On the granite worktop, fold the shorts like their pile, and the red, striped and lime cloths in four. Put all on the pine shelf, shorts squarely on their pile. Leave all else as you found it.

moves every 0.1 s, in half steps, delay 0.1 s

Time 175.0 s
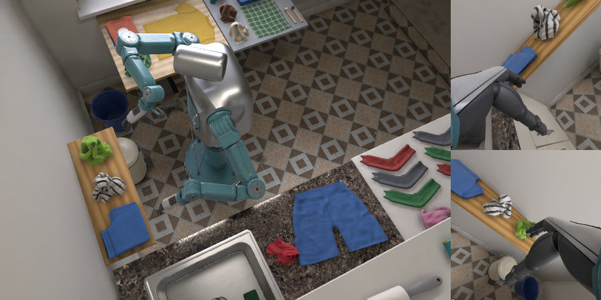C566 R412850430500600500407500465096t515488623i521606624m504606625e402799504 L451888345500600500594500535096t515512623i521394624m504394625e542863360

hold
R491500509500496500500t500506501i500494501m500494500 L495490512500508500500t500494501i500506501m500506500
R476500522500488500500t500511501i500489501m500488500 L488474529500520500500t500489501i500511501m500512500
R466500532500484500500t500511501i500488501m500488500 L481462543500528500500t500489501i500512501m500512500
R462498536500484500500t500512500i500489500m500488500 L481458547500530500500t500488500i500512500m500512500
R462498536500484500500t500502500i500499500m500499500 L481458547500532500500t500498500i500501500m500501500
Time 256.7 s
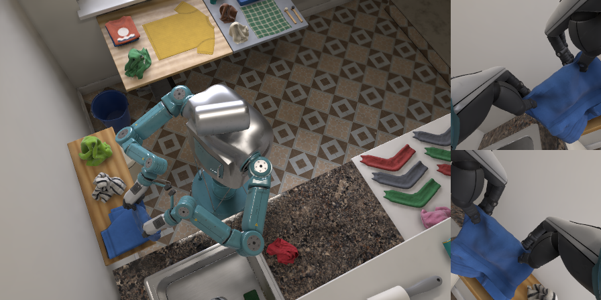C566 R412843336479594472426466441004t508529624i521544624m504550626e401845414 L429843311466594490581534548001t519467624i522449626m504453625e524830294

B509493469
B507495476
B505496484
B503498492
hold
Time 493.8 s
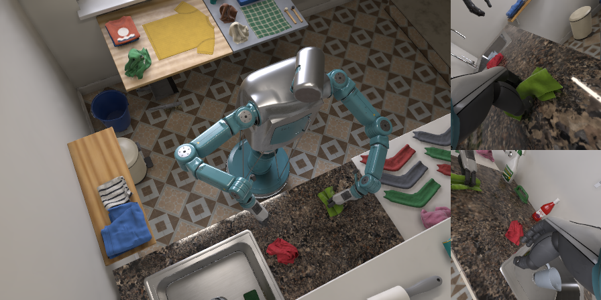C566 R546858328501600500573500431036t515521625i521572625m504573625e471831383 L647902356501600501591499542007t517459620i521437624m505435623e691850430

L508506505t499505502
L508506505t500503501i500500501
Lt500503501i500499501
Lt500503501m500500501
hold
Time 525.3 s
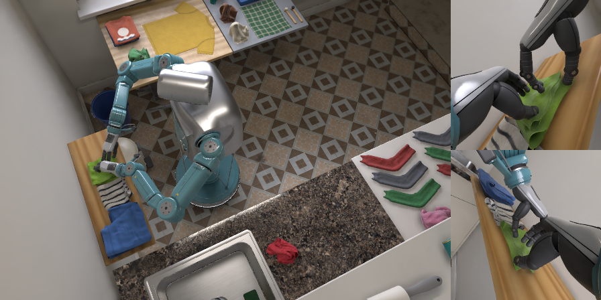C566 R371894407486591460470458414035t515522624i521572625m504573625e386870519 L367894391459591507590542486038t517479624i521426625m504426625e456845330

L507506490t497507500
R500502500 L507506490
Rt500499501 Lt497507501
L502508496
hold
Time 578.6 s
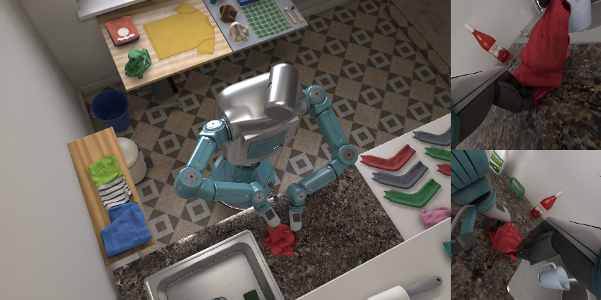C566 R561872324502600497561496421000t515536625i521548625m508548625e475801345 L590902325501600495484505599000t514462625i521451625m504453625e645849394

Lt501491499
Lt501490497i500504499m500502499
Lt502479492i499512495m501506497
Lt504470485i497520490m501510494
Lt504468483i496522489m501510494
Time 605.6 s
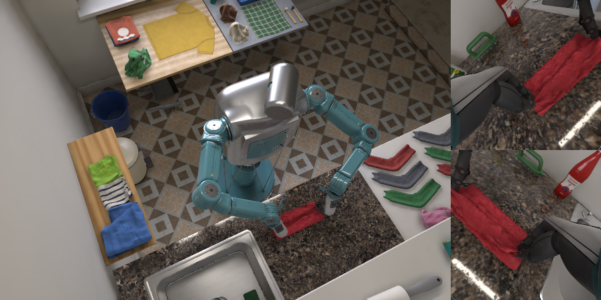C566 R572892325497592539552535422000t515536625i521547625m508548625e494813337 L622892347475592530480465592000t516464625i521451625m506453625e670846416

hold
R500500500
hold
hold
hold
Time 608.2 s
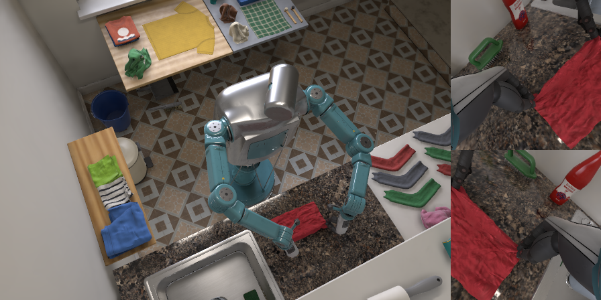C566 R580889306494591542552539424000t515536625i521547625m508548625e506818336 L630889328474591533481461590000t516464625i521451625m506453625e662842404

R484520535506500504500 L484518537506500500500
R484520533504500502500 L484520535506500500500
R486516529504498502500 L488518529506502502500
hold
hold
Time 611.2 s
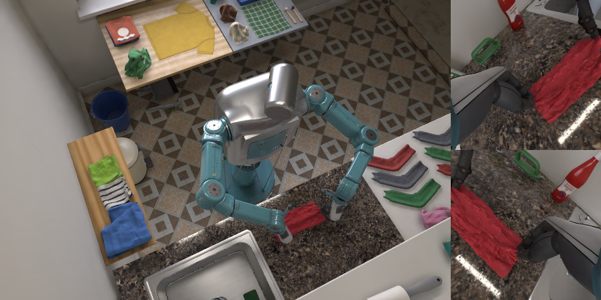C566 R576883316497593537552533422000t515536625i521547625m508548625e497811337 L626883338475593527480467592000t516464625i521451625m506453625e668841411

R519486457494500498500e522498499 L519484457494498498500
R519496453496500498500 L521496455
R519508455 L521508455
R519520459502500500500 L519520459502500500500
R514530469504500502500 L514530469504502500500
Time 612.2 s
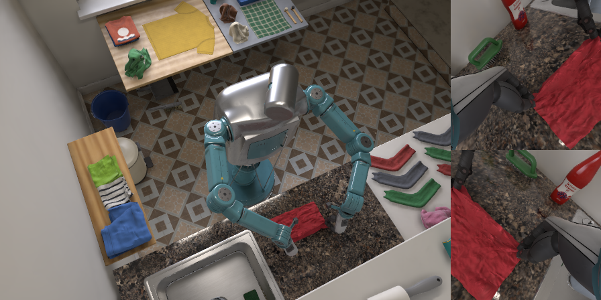C566 R580891308496592540553536423000t515536625i521547625m508548625e504819336 L630891330475592531480464591000t516464625i521451625m506453625e663844406

R486520531 L486520533
R488522529 L488522529
R486522525 L488524527e513506517
R489522521498500500500 L490522523
R491522519496500498500 L493520520498500500500
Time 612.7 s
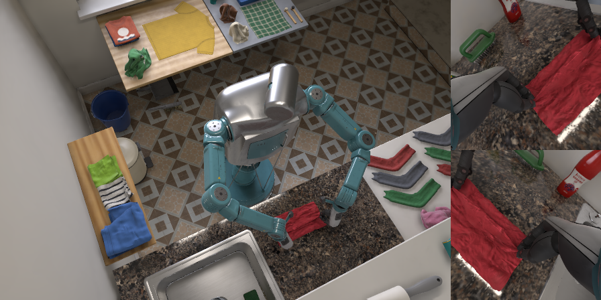C566 R577896315495592540552536423000t515536625i521547625m508548625e501817336 L627896337474592531480464591000t516464625i521451625m506453625e666847411

R493522518496500498500 L495522518496500500500
R493520514496502498500 L493522514496500500500
R495514510 L495514508
hold
hold
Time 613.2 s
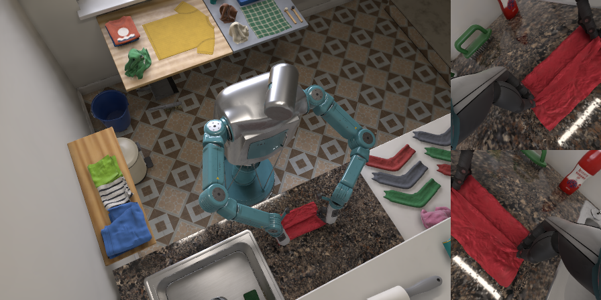C566 R575900318497593537552533422000t515536625i521547625m508548625e499818336 L625900340475592528480466592000t516464625i521451625m506453625e668849413

hold
R498498502t503526489i498487493m497493496 L500498502498498498500t502474489i498515493m499506496
R498498504498500500500t501511495i499501499m497504499 L498496504496498498500t500489495i500501498m498495499
R498498504496500498500t501493499i500518502m498518501 L498496506t499507499i500484501m498484501
R498498504t501486500i500521501m499518501 L500498506496500500500t499514500i500479501m499479501
R498496504498500498500t501483501i500520500m499518501 L500498504t499517501i499480500m499481500
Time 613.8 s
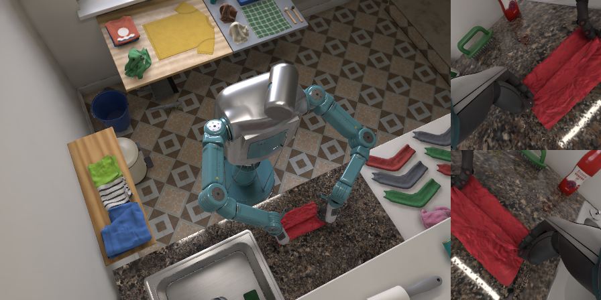C566 R575900318498593536553532421015t515532624i521561626m505562625e498817336 L625900341475593526479469593015t516468624i522438626m504439626e669849415

R498496504496500498500t500491501i500510500m499511500 L498498504496500500500t500510500i499490499m500490499
R498498504t500497500m500508500 L496496504
R498498504498502500500m500502500 L498496506496498498500i500501500
R498498506498502498500i500499500 L498496506i500501500
R498498506496500498500m500498500 L498498506496500500500
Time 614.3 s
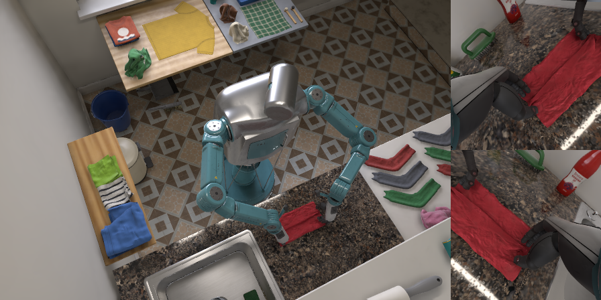C566 R574899319500594534552529420034t515523624i521571626m504572625e496816336 L625899342476594523478472593034t515478624i521429625m504429625e670849416

R498498504m500499500 L498498504496500500500
R500498504496500498500 L500498504t500499500
R498496504 L500498504498500498500
R498496504 L498498506496500498500
R498498504498502500500 L496496506
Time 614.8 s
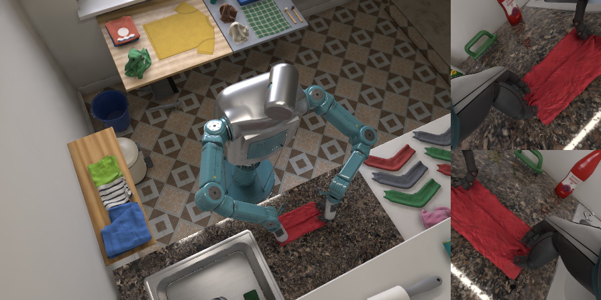C566 R574898320501595531553526419033t515523624i521571626m504571625e495815336 L624898343477595520478475594033t515477624i521429625m504429625e671849418

R498498504496502498500 L498498504498498500500
L500498502498498500500
hold
hold
hold
R504504500498500506500 L498504498502498494500
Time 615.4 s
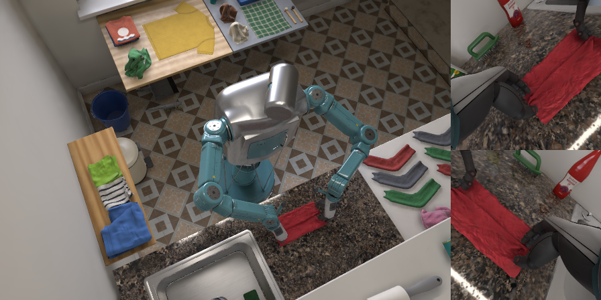C566 R574898321503596530552524418033t515523624i521571626m504571625e494815336 L624898343477596518477476594033t516477624i521429625m504429625e671849418

R506506498493502512500 L496508494505494490500
R508508497493504514500 L497510492505492488500
R508506497493504512500 L496508494505494488500
R504504504495504508500e514504499 L496504502503496490500
R497502510 L495502508
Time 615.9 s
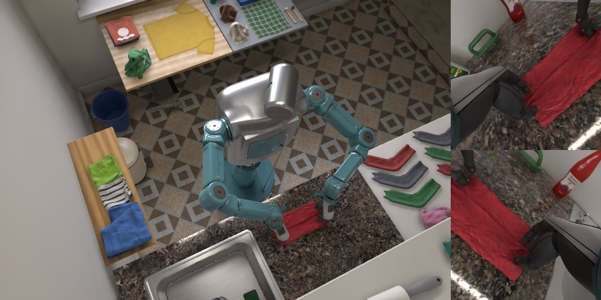C566 R575900320495597525548524416033t515523624i521571626m504571625e500814336 L623900342485597521470475592033t516477624i521429625m504429625e668849414

R493502514 L493500512
R493500512 L493500514
R493500512 L495500514
R495500512 L495500514
R495500514 L495500512
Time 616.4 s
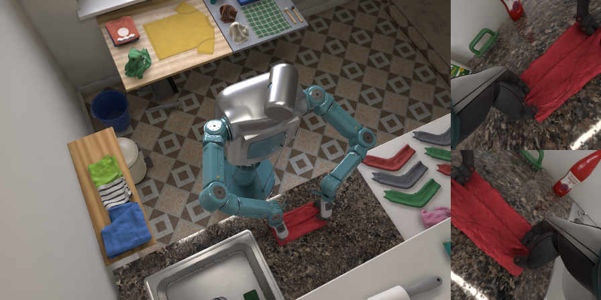C566 R573900323494597524547524415033t515523624i521571626m504571625e499814336 L622900345486597521469476592033t516477624i521429625m504429625e669850415

R495500514 L495500512
R495500514 L495500512
R495500512 L493500514
R493500512 L493500514
R493500512 L495500512
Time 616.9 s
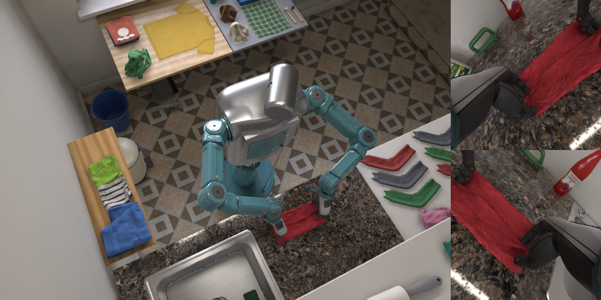C566 R572900326494597525547524415033t515523624i521571626m504571625e498814336 L621900348486597521469476592033t516477624i521429625m504429625e670850416

hold
hold
hold
R502472498496488494500t500503500i500495500m500497500 L508472503494512504500t500499500i500502500m500502500
R502448496493478487500t500505500i500493500m500495500 L514448505486524505500t500493500i500507500m500507500e528472530
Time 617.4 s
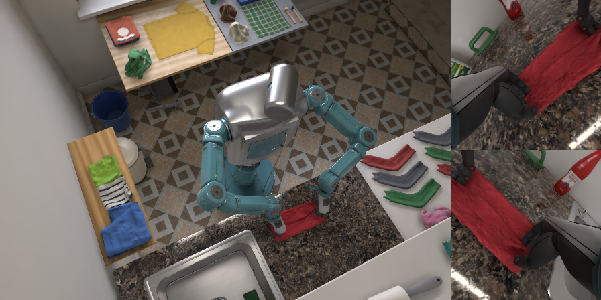C566 R571900328494597525547524415033t515523624i521571626m504571625e497814336 L620900350486597521469476592033t516477624i521429625m504429625e670850417

R504448494491472483500i500493499m500495500 L514450505482528505500t500499500i500501500m500500501
R506468496493472484500t500504500i500495499m500495500 L510470505484528505500t500490498i500505499m500502499
R512482495493472485500t500504500i500497500m500495500 L512482503484528505500t499498500i500503500m500504500
R518484495493472485500t500504500 L514484503484530507500
R526482496493472484500i500498500m500499500 L516484505482530507500t500500502i500503501
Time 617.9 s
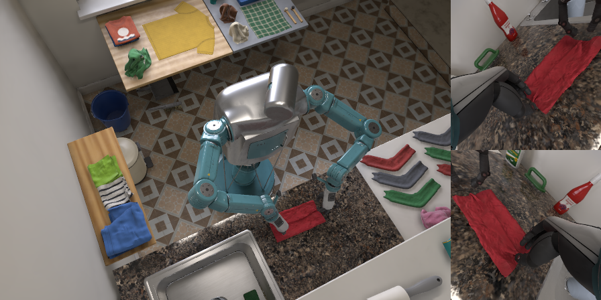C566 R574890326502599517570510429018t516529624i521562625m504563625e487812338 L624890350485598509495490599020t515470623i521436625m504435625e678846428

R530480494493474484500t500511497i500492498m500496499 L516484505482528505500t500498500m500503500
R535482492491474483500t500502500i500499500m500499500 L514484503484528505500t501494499i500504499
R537484492491474483500t499499500i500503500 L514486503485528507500t501484495i500511496m500507498
R538486495493472484500 L514488503484528507500t500497499i500502499m500501499
R538486497493472484500m500501500e516502497 L514490503484528505500t500494498i500504499m500502499
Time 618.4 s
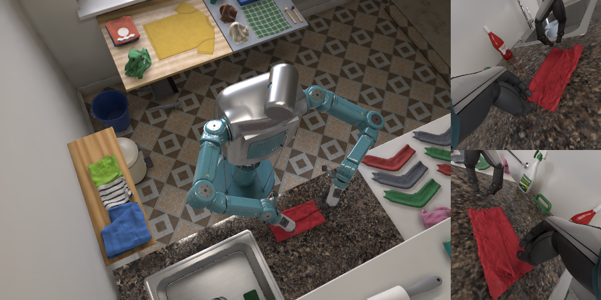C566 R582886325512599512584496446011t515534624i521559625m504561625e487813338 L627886351481598500519504598008t516464623i521442624m504439625e681845436

R538490499493472484500 L512492501484530505500t499508502i500494502m500497501
R538494499491472483500 L508496501484530505500t500507503
R538500499491474483500 L506500498482528505500t500507502m500498501
R538502499491474483500 L502500496482528507500
R540506501493472485500 L498504496484528507500
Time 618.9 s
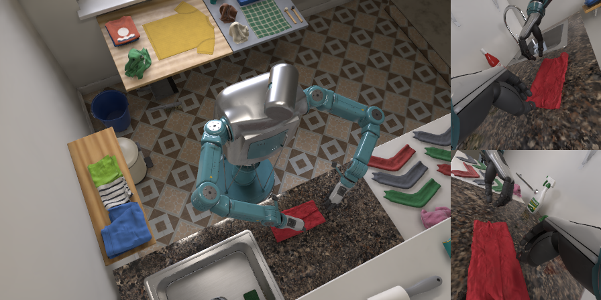C566 R593883324525596510593479471014t515532624i521562625m504562625e492819336 L629885351475596489544521587014t515468624i521439625m504439625e682847442

R542508503493472485500 L496506494484528505500
R542512505491472483500 L492510493482530505500
R542514505491472483500 L490512493482530505500
R546518505491472483500 L487514491482528505500
R548522505491472483500 L485516489484528505500
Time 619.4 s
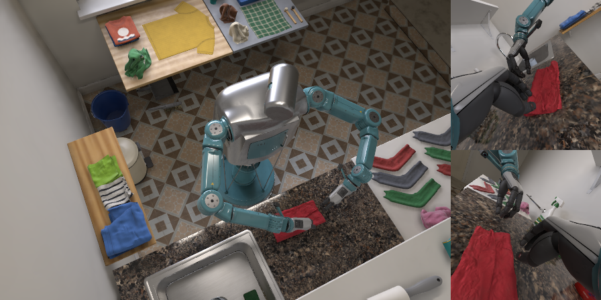C566 R605886325535593511594465496014t515532624i521562625m504562625e498839336 L627886349466592482563536569015t515468624i521439625m504438625e680854440

R550526507491472483500 L483518489484530505500
R550528507491472483500 L481520489482530505500e480528473
R551530509491474483500 L479524487482528505500
R549530509491476483500 L479524487484526505500
R532520506495484490500 L485516491490518503500
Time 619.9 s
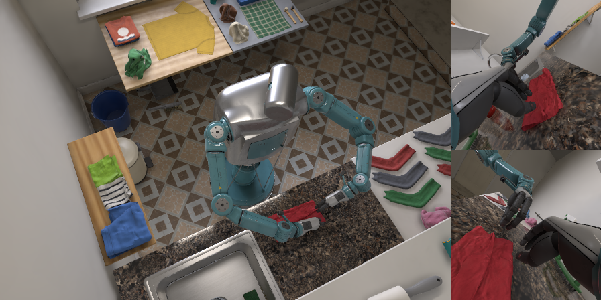C566 R618893327545588515585452521014t515532624i521562625m504562625e513856341 L622891345457587478576548544015t515468624i521439625m504438625e674862433

R512508503
hold
R500498500498500500500
hold
R500500500
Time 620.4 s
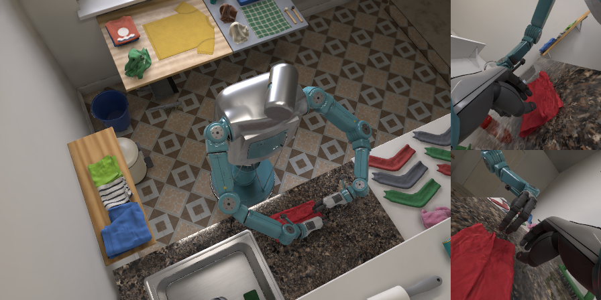C566 R621894328547587515583450526014t515532624i521562625m504562625e516857342 L621893345455586478577551538015t515468624i521439625m504438625e673863432

hold
hold
R504506502 L498504498
R508510505 L496508498
R510514507 L494510498
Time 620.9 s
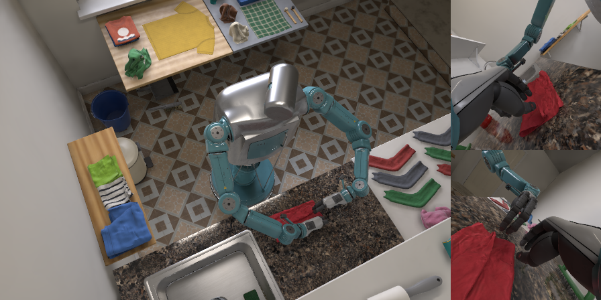C566 R621895328547587515583450526014t515532624i521562625m504562625e516858343 L620893344455586478577550538015t515468624i521439625m504438625e673863431

R510514507 L494510498500500498500
R510514507 L494510498
R510512505 L494510496
R510512507 L494512496
R510512507 L494510498
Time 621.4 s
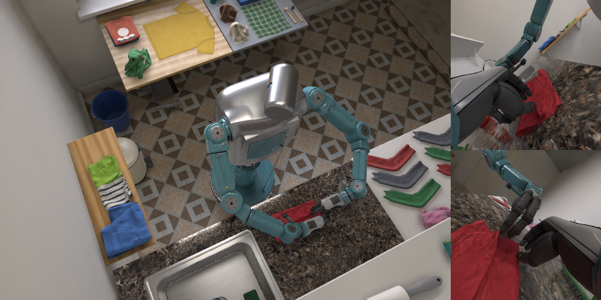C566 R624899330547587515583450526014t515532624i521562625m504562625e519860344 L619896344455587478578550538015t515468624i521439625m504438625e671864430

R506508504
R502504500 L500502500
hold
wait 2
R500502500
R500504500
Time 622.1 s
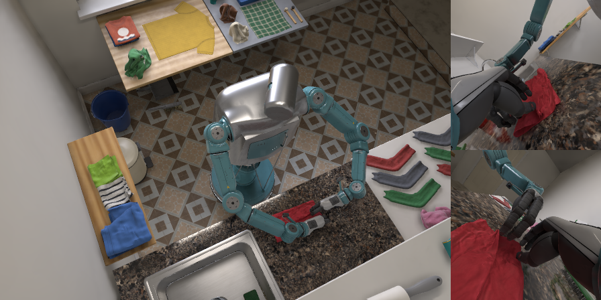C566 R625900330547587515583450526014t515532624i521562625m504562625e520860345 L619897343455587478578550538015t515468624i521439625m504438625e671864430

R500506500500500498500
R500506500
hold
R500504500
R500506500t500499501
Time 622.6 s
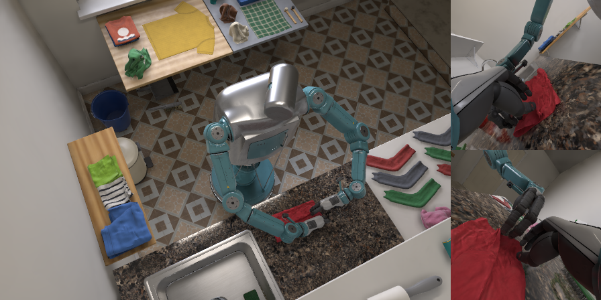C566 R625901330548586515582450526014t515533624i521562625m504562625e520861345 L619897343455587478578550538015t515468624i521439625m504438625e671864430

R500506500
R500506502
R502508502t500496501
hold
Rt501494501
Rt501493502
R500506500
Rt501492502
hold
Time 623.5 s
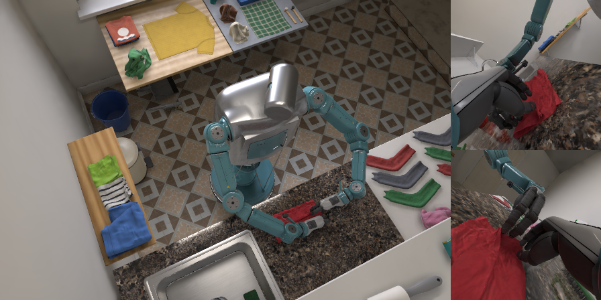C566 R625901330548586515582449526012t515535624i521562625m504562625e520861345 L619897344455587478578550539015t515468624i521439625m504438625e671864430

R500508500t500491502 L500506502
L498510506
R500510502t500490502 L497514508
L499514508
Rt500489502
hold
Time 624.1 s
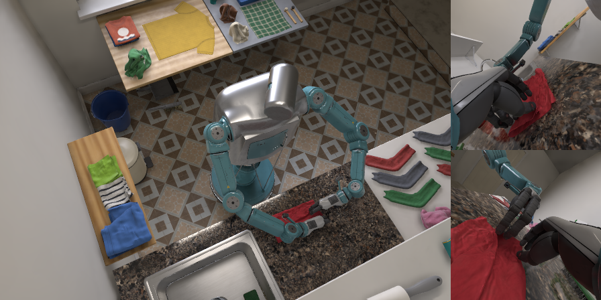C566 R625901330548586515582449526012t515535624i521562625m504562625e520862345 L618900345455587478578550539015t515468624i521439625m504438625e671866432

Rt500488502
R498510500
Rt500488502
Rt500487502
L500502500
R498510500t500487502
Rt500487502 L500504500
L500504502
R498510500t500486502 L497504508
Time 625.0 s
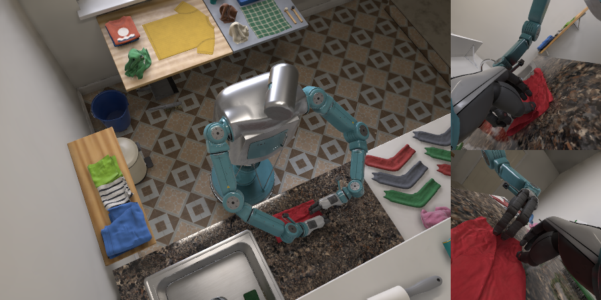C566 R625901330549586515582449526014t515533624i521562625m504562625e520862345 L618900345455587478578550538015t515468624i521439625m504438625e671866432

L497502516
L497504518
L497504518
L497504518t500500501
L497504518
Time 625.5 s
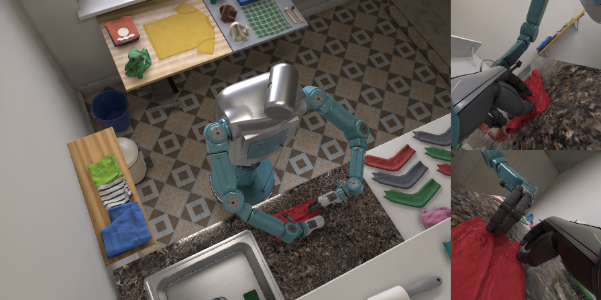C566 R625901330549586515582449526015t515532624i521562625m504562625e520861345 L617901349456587478578550538013t514467624i521439625m504438625e672866436

R498510500 L497504518
Rt499487502 L497502518t503503501
L497502518
L497502518t503504501
Rt499488502 L497504518
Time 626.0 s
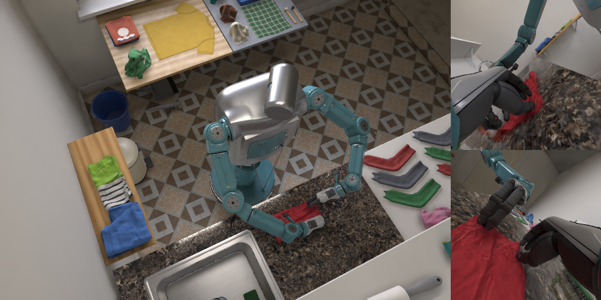C566 R625901330548586515582449526016t516531624i521562625m504562625e520861345 L617901354456587478578550538013t515466624i521439625m504438625e674866439

Rt499488503 L497504518
L497504518
L497504514t502505500
R498512498
R498510498t498488501 Lt503505501
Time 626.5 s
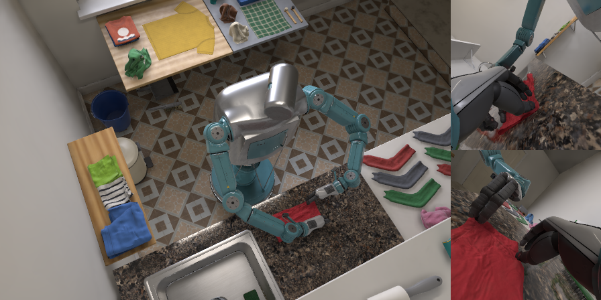C566 R625900330548586515582449526015t516532625i521562625m504562625e520861345 L616901358456587477578550538013t514467624i521439625m504438625e675866444

hold
Rt498489501
R498508498 L500500500
R498496498500502502500 L500488500t500505501
R496482498 L500476498
R484472495 L499468492t499501500
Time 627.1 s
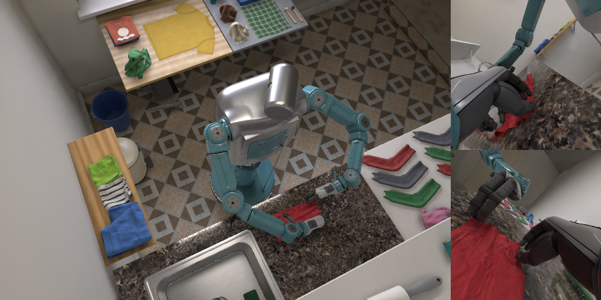C566 R625900330548586515582450526018t515529625i521562625m504562625e520861345 L616900358456587478578550539016t516470625i521439625m504438625e675865444

R469470490t500502499 L497470488t499498499
R445478482t501509498 L489480477t499497499
R427488477t501509498 L486490467
R417496476t501506499e427494489 L483494461
R417496476 L483496461
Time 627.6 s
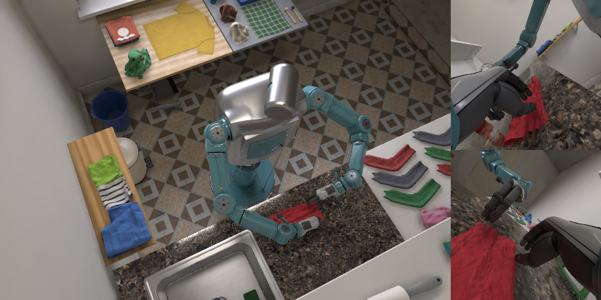C566 R612894326548587514583450525017t515530624i521562625m504562625e505858341 L614894353455587478578550538015t515469624i521439625m504438625e674864437

R417496478 L483496459
R417498480t500501500 L481498455
R421498483 L478498446
R427498489 L474498440
R436500500500500502500 L474500436e468496440
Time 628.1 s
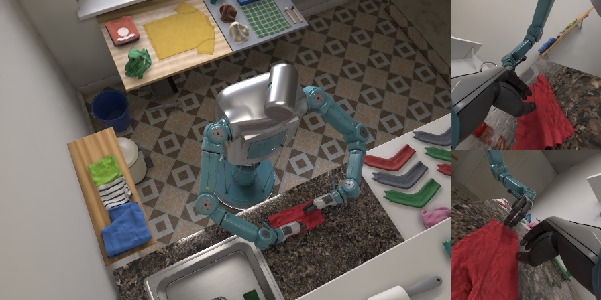C566 R591893321548587514583450525015t515532624i521562625m504562625e487858342 L608893341455587478578550538015t515469624i521439625m504438625e667865424

R445500506e449490507 L474502436e464492441
R455502511 L474502436e460494443
R461500513 L472500440e456494445
R471504512 L468502446e457494451
R482502507 L463504453e457494457
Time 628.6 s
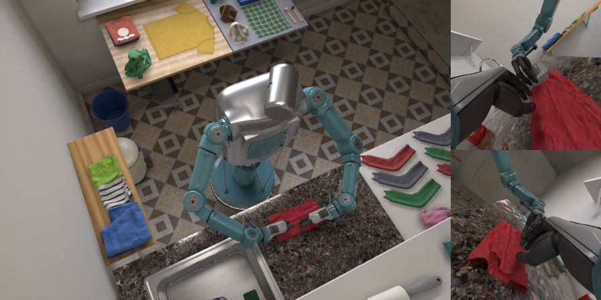C566 R579893324547587514583451525015t515532624i521562625m504562625e476857344 L601893325455587478578550538015t515469624i521439625m504438625e657863409

R492506505 L464508466e462498467
R498508502 L466510474e468500476
R504510502 L467514480e471502482
R508510503 L469518482e471504484
R512512505 L469520484e471506486
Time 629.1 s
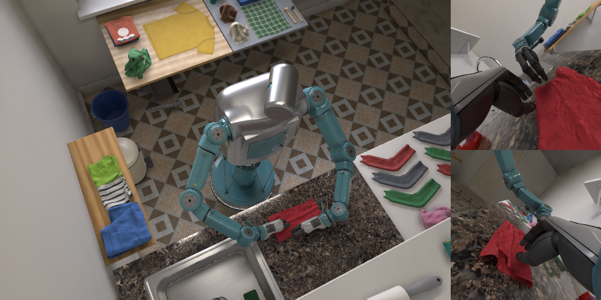C566 R577895325547587514583451525015t515532624i521562625m504562625e476858345 L592896317455587478578550538015t515469624i521439625m504438625e648863402

R516512505 L471522488e473506486
R512508505 L482514493
R504504502 L494506498
hold
hold
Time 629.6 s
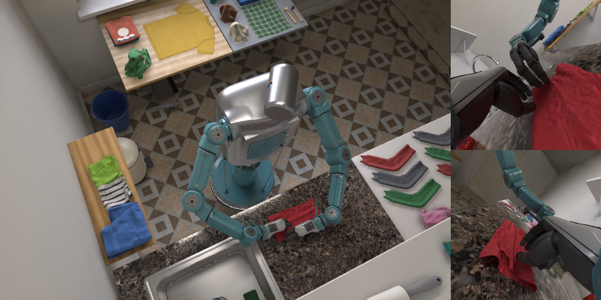C566 R580897326547587514583451526015t515532624i521562625m504562625e477859345 L588899315455587478578550539015t515469624i521439625m504438625e644864401

hold
L500502500
L500506500
L500508500
L500508500
L500510500
